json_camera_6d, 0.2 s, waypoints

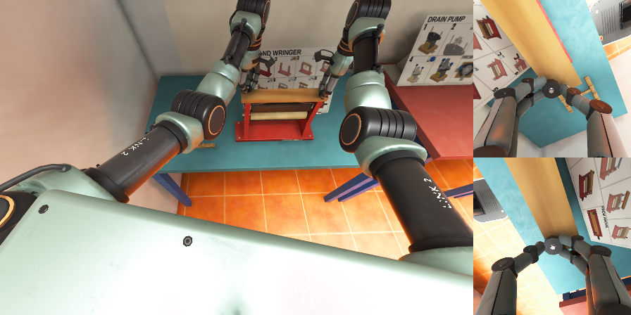R 324 -243 630, 0 49 87, 32 -83 46, 19, tips 0 -19 145, 12 18 146, -12 17 146. L 43 -267 644, 0 49 87, -56 72 -40, 19, tips 0 19 146, 12 -17 146, -12 -18 147. Base. Camera 692, 0 -48 -88
{"right": {"position": [0.324, -0.243, 0.630], "rotation": [-0.949, -0.275, 0.153, 0.315, -0.829, 0.461], "gripper": 0.019, "thumb": [0.000, -0.019, 0.145], "index": [0.012, 0.018, 0.146], "middle": [-0.012, 0.017, 0.146]}, "left": {"position": [0.043, -0.267, 0.644], "rotation": [0.826, 0.494, -0.273, -0.564, 0.722, -0.401], "gripper": 0.019, "thumb": [0.000, 0.019, 0.146], "index": [0.012, -0.017, 0.146], "middle": [-0.012, -0.018, 0.147]}, "base": [0.000, 0.000, 0.000]}

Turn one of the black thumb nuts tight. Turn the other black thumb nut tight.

{"right": {"position": [0.324, -0.242, 0.630], "rotation": [-0.682, -0.640, 0.354, 0.731, -0.595, 0.334], "gripper": 0.004, "thumb": [0.000, -0.005, 0.140], "index": [0.012, 0.007, 0.142], "middle": [-0.012, 0.008, 0.143]}, "left": {"position": [0.042, -0.267, 0.644], "rotation": [0.455, 0.779, -0.431, -0.891, 0.397, -0.222], "gripper": 0.005, "thumb": [0.000, 0.006, 0.141], "index": [0.012, -0.009, 0.144], "middle": [-0.012, -0.007, 0.143]}, "base": [0.000, 0.001, -0.001]}
